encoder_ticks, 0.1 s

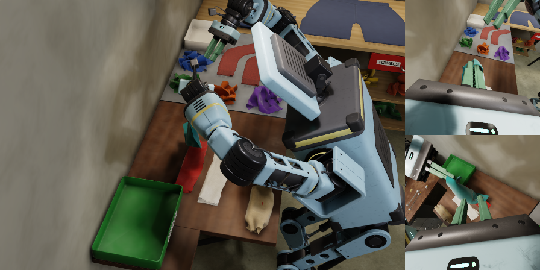R joints 145 51 -72 103 -67 76 17, 504 -154 406, 38 58 -72, 74 -66 -15, 24. L joints 159 32 -109 97 -26 35 -47, 526 -24 367, 15 -86 -49, -99 -10 -12, 2. Torso joints 353. Base. Camera 260 1348 1387, 13 -74 -67, -98 -20 3
3700,2627,1226,3224,1283,2916,2240,24,3856,2412,804,3149,1756,2446,1517,2,353,0,0,2048

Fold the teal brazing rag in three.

3624,2685,1258,3255,1318,2836,2130,36,3905,2376,799,3095,1702,2554,1583,0,352,0,0,2048
